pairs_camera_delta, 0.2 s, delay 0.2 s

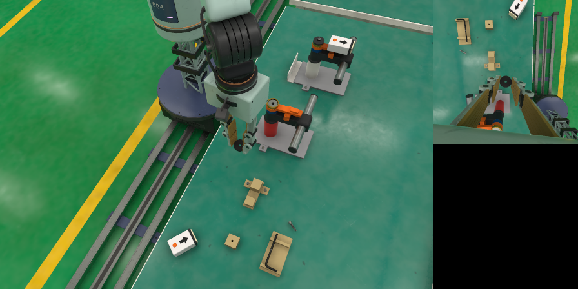R 62 -9 890, 9 54 84, -81 -44 37, 35. Camera 922, -9 -52 -85

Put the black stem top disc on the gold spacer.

position x=+55 y=-85 z=+7 rotation rx=+1.2 ry=+0.0 rz=-0.2 grip=-4
